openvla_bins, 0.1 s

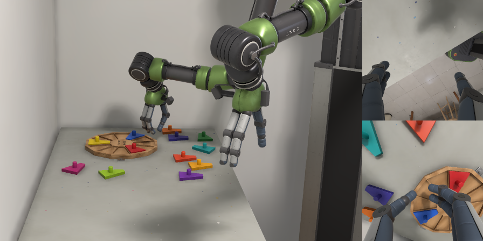R -89 27 2092, -5 96 26, -70 16 -70, 24, tips 0 -21 145, 12 20 147, -12 20 147. L 137 61 1268, -3 96 28, 56 -21 80, 126, tips 0 75 145, 12 -74 147, -12 -74 147. Base. Camera 680, 3 -96 -28

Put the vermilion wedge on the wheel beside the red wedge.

142 133 115 129 117 124 49 128 128 128 128 128 128 128 128 128 128 128 128 128 128 128 255 128 128 128 128 128 128 128 128 128 128 128 128
